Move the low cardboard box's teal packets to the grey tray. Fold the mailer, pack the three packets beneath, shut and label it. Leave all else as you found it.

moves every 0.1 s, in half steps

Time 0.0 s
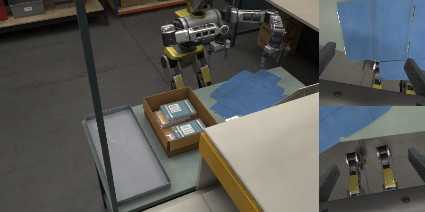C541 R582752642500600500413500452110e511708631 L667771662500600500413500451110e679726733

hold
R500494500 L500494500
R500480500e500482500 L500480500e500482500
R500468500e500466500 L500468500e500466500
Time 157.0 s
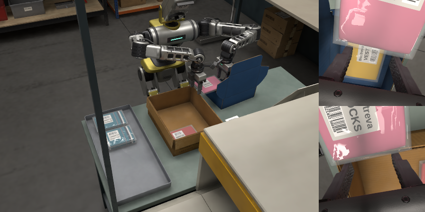C541 R549764591502600501546500411060e476699588 L587764610498600498454500589060e633719668

R604498552e600502527 L594498550
R603500550501498497500e598510532 L593500549501498502500
R603502550e597514539 L591502549
R597514548501498497500e592522542 L588514547
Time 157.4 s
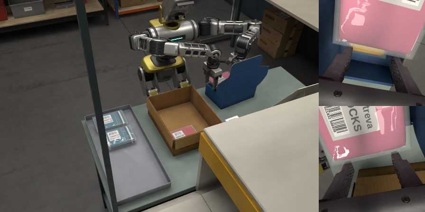C541 R570764601502600502547501412060e498701595 L609764621497600498452500588060e640721687

R588532544e583530542 L578532541
R559564526 L548566522
R526592511 L517592507
R510596502 L501594497500500500500
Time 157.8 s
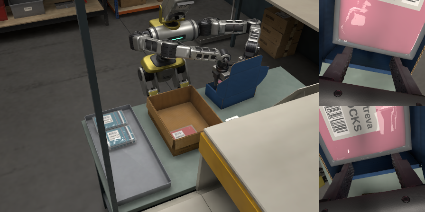C541 R582778606502600502548501412060e510710600 L621777627497600499452500588060e641726697

R505582502e512542498 L496582497
R505560502499500498500e511524503 L496560497
R504540503e505518502 L497540499
R500520500497500499500 L501522502
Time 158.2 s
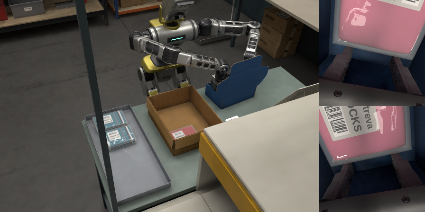C541 R583792606502600502548501412060e512717600 L621791627498600499452500588060e641730697

R494506497498500501500 L506508503502500499500
R490500494497500504500 L510500506503500496500
R489494492497500504500 L510492506503500496500
R494456497 L506456503
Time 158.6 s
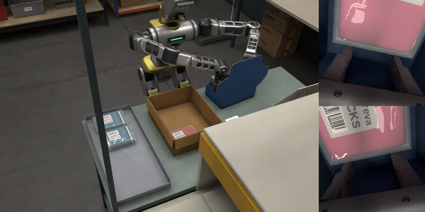C541 R581792605500600500548500412060e512717600 L622791628500600500452500588059e641730698

R497414499 L503418501
R498396501e490444507 L500398500e501468497
R496398497e489444510 L496398497e500466491
R479408486 L480410488
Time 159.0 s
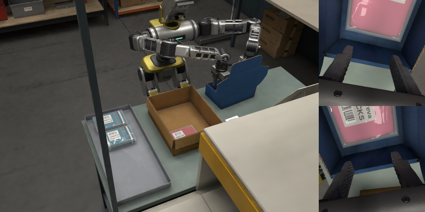C541 R580771605500600500548500412060e509706601 L622771628500600500452500588059e641724697

R455428474501502502500 L458428477
R430460462501504502500 L434458464
R415486454500504500500e416478460 L416486456
R410500448e411484463 L409498451
